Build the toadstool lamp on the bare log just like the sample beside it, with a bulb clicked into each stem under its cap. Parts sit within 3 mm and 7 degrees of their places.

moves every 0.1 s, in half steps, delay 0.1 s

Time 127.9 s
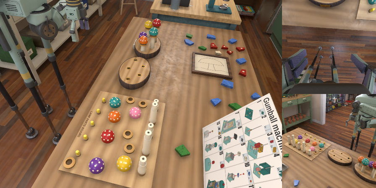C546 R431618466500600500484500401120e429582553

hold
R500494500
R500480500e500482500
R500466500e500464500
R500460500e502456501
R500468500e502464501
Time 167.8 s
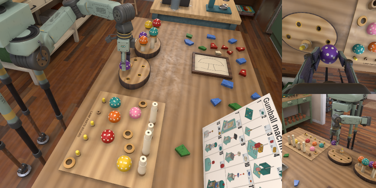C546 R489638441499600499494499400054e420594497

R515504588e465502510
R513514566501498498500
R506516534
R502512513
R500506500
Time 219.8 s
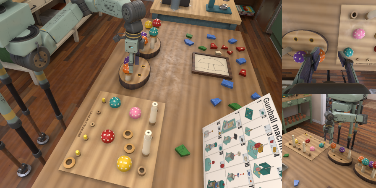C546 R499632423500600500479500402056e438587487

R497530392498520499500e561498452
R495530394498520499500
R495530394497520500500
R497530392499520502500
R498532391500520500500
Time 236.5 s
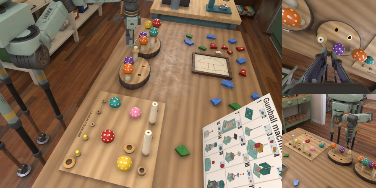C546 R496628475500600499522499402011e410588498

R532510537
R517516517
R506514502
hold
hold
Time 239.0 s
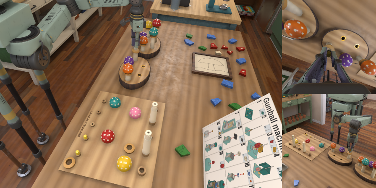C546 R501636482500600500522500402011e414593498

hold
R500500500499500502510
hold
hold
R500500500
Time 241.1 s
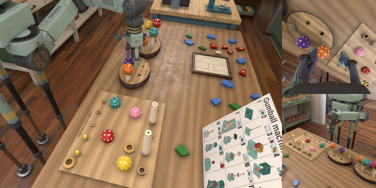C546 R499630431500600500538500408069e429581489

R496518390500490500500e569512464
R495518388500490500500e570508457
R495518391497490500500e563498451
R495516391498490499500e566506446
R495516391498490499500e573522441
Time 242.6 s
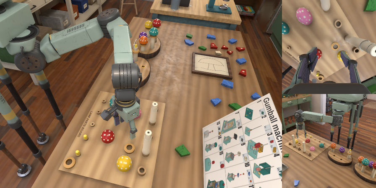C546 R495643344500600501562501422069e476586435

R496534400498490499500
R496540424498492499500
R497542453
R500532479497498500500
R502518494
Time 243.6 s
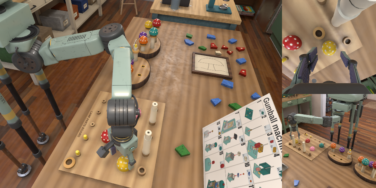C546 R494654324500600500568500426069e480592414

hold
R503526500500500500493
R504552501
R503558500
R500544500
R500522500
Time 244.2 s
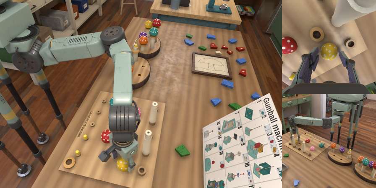C546 R494662324499600500568500426062e481596414

hold
R500500500
hold
R500500500500500500486
R500500500
hold
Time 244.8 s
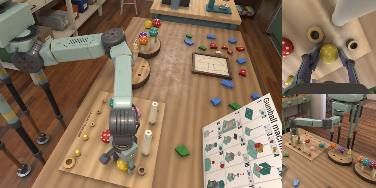C546 R494665324500600500568500426062e481597413

hold
hold
hold
R500498500
R500492500
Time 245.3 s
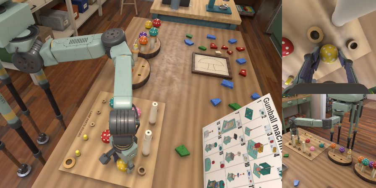C546 R494665324500600500568500426054e481597413

R500480503
R501458508500502500500
R501438517500504500500
R501426543500508500500
R503426571500510500500
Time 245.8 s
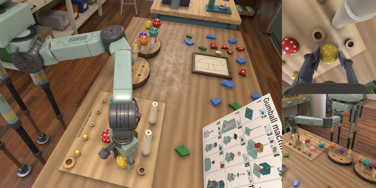C546 R494657326500600500567500425054e480593415

R505440596500510500500
R506458605502510501500
R505474612502510501500
R505480614502510501500
R505482614502510501500
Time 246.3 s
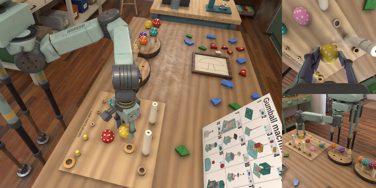C546 R496643349500600499560499420054e475587438

R505482614502510501500
R504482613502510501500
R504484613502510501500
R506482617502512501500
R507482616500512500500
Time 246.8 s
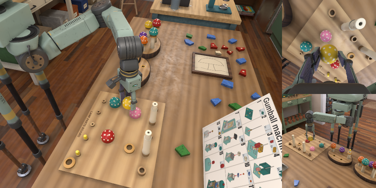C546 R497639379500600500552500415054e463587463

R505482614502510501500
R505482612502510501500
R505482614502510501500
R507482616500510500500e432504555
R507482613501510498500e424480546
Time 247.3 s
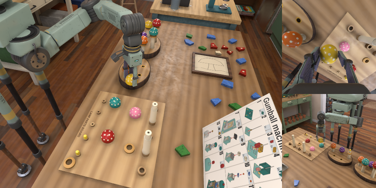C546 R498633412500600499542499409054e444591485

R505482612503510500500e425476539
R504482613502510501500
R505482614502510501500e440492528
R505482614500510500500e438480521
R505480614501510498500e446484517
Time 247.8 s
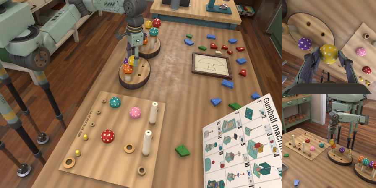C546 R500629439499600499535500406054e429589492

R505482614501510498500
R507484613503510500500
R504490613502510501500
R505498609502510501500
R504516585501508498500
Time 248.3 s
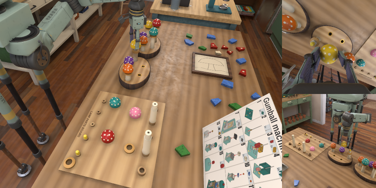C546 R501625469500600499526500403054e419589496

R504528558501506498500
R502526528
R502516510
R501508498
hold
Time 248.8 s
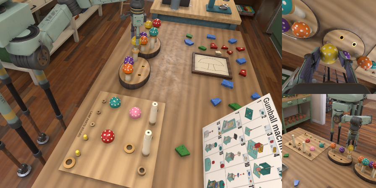C546 R502629482500600500521500402054e416593498

hold
R500500500
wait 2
R498514499
R497526497
R498534499
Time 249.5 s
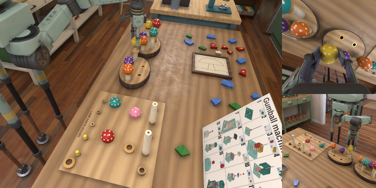C546 R502631482500600500522500402054e416593498

R500530500
R500528500
R499522502
hold
R500502500
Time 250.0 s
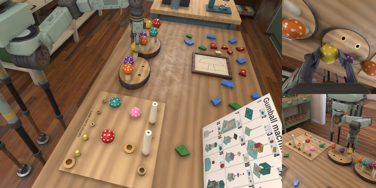C546 R501638482500600500522500402054e415597499

hold
hold
R500502500500500500512
hold
hold
R500500500
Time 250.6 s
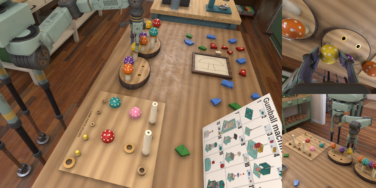C546 R501639482500600500522500402066e415597500

hold
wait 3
R500474500500500500470
R501448496
R504432477500502500500
R510434454500506500500
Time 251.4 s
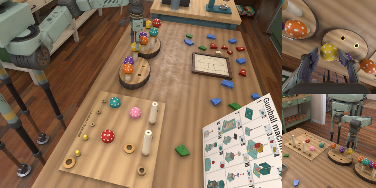C546 R501633481500600500522500402061e415595499

R516448425502510501500
R517470405502512501500
R518492398500512500500
R521500395497512500500e546486476
R521502395499512502500
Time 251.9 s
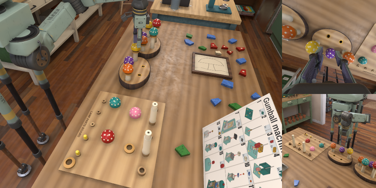C546 R505623462500600501513501401036e425588494

R521504392500512500500
R520506396500512500500
R521506395498512499500
R521504395498512499500
R519504393498512499500
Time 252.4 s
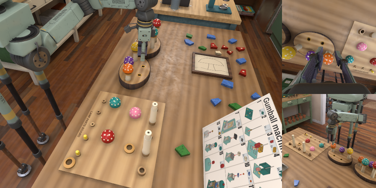C546 R511624432500600500501500400036e443585483

R521504395500512500500
R521504395500512500500
R521504395498512499500
R521504395498512499500
R521506395498512499500
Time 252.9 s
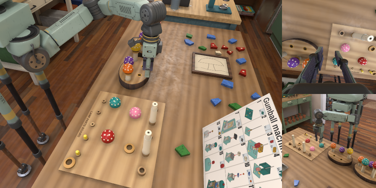C546 R516625407500600501492501400036e455584471

R521506395500512500500
R520508396500512500500
R518512400498512499500
R515520421498508499500
R511524441498506499500e520504457
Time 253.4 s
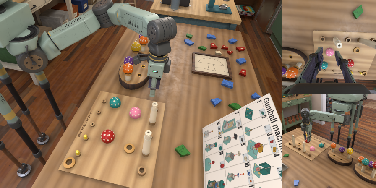C546 R521627380500600501481500402036e469584451

R507520470
R502514491
hold
hold
hold
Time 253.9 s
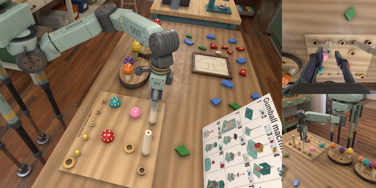C546 R522631372500600500479500402036e472585446

hold
hold
R502522501500500500493
R503544503
R503548503
R502536501
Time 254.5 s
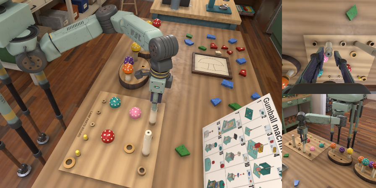C546 R523637372500600500479500402029e472587446

R500516500
hold
R499502502
hold
R500500500500500500484
hold
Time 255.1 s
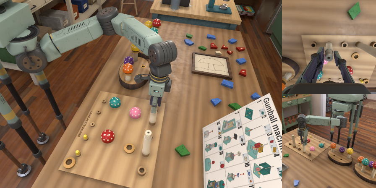C546 R522640372500600500479500402028e473589447

hold
hold
hold
hold
R500496500
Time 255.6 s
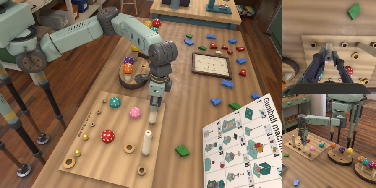C546 R523640372500600500479500402020e473589447

R500476500
R498456506
R492452538
R485460574500498500500
R480474601499496502500
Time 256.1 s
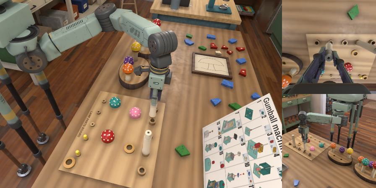C546 R521632377500600500479500402020e471586449

R478484610500496503500
R478490613502496501500
R477494614502496501500
R476494616502496501500
R477494611500496500500
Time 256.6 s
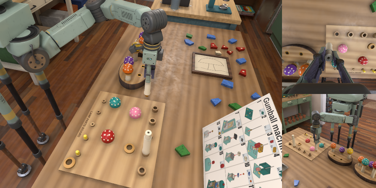C546 R516629406500600500482500402020e457586470

R478494613500496500500
R477494614502496501500
R478498613502496501500e436504548
R479502605502496501500
R482510587
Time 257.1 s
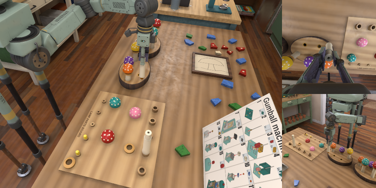C546 R510628436500600500486500401020e440588486

R487516565500498500500
R493518536
R498514512
R500508500
hold
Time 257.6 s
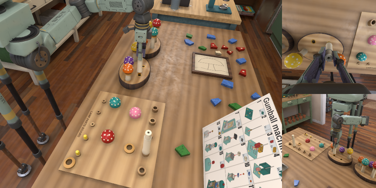C546 R508631447500600500487500401020e432591492

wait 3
R500508500
R500516503
R500524503
R500528500
R500524500
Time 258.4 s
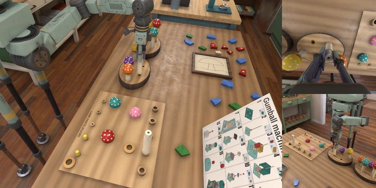C546 R508634447500600500487500401020e432593492

R500518500
R500510500
hold
R500502500
hold
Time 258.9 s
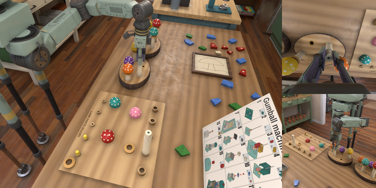C546 R508638447500600500487500401020e431595493

R500502500500500500510
R500502500500500500509
hold
hold
hold
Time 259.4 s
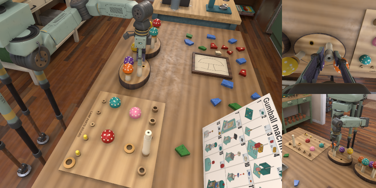C546 R508639447500600500487500401029e431595493

hold
R500474500500500500527
R500446500
R495420493500494500500
R491410482500488500500
R479414459502484501500
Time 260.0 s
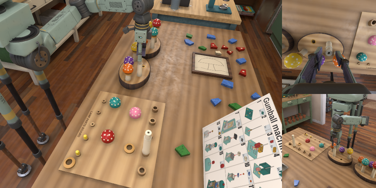C546 R507629447500600500489500401044e432590491

R466432435502482501500
R457470414500480500500e501462483
R452502405499480502500e503470484
R451524403499480502500
R451532403499480502500
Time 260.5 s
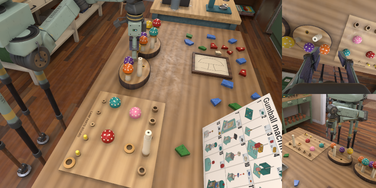C546 R498616430500600501505501400056e433579486

R451536403499478502500
R451536403499478502500e537506481
R449536405497480500500e545514478
R449536402497480500500e554520473
R451534403500480500500e559512461
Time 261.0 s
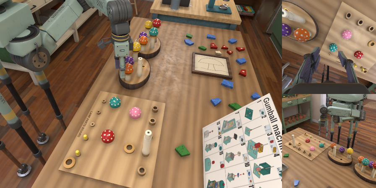C546 R486625405500600500523500403056e440578481

R451536403500480500500e566518453
R451536403499480502500e566516446
R451534403497478500500e563510441
R451534403497478500500e566516430
R451534406500480500500e563510422
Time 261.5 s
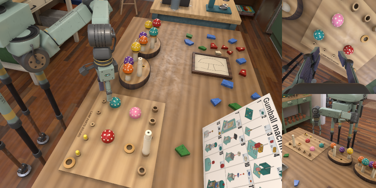C546 R473634380500600501541501409056e456580468

R451536403499480502500e563516412
R451532406498480499500e557518407
R449534405497480500500
R451534403498480499500e545514394
R452532405500480500500e542522391
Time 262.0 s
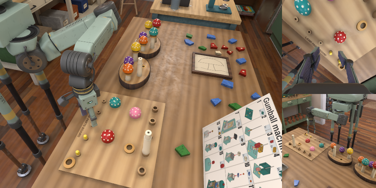C546 R460643355500600500557500418056e472584444

R452534405499480502500e530518390
R454538409497480500500e516506394
R456538413498480499500
R464538428498484499500
R476536454497490500500
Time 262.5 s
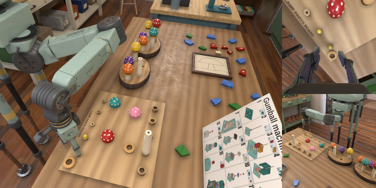C546 R447652331500600501571501429056e478586415

R490526478
R498516493
R501508498500500500500
hold
hold
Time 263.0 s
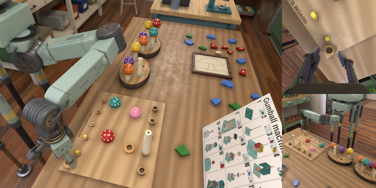C546 R444658324500600500574500433056e479588407

hold
hold
R503516500500500500493
R503530500
R503534500
R500524500
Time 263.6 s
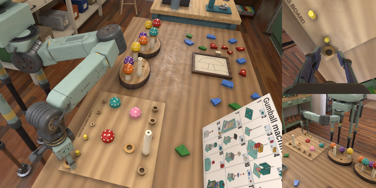C546 R444663324500600500574500433049e479590407

R499514502
hold
hold
hold
R501500498500500500483
hold
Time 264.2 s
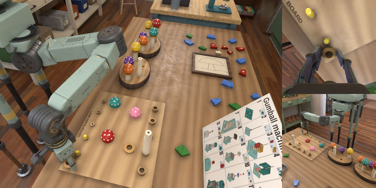C546 R444665324500600500574500433049e480591407

R500500500
hold
hold
hold
hold
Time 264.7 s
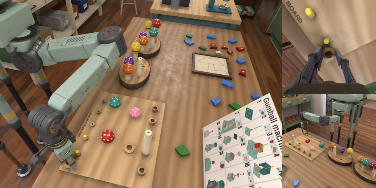C546 R444665324500600500574500433040e480591406

hold
R500496500
R500488500
R500470500500502500500
R502446501500506500500
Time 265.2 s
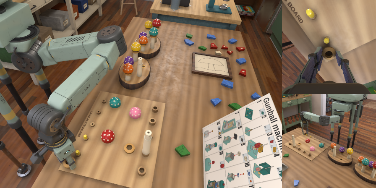C546 R444663324500600500574500433039e480591407

R503422505500510500500
R505404510500514500500
R508394515500518500500
R513392524500520500500
R521396541502520501500
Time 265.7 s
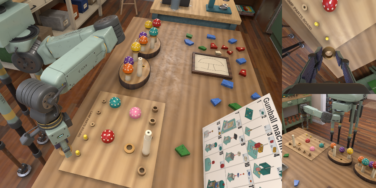C546 R446640327500600499565500424039e477583411

R529410556503518500500
R537432573503518500500
R546458588500520500500
R551482601500520500500
R554498603502520501500
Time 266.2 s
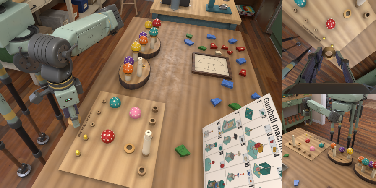C546 R454622344500600499551499414039e475580428

R554502603503520500500e476528606
R554504603503518500500e464514605
R553504605503518500500e451502605
R551502603502518501500e443500599
R551502603500520500500e431492594
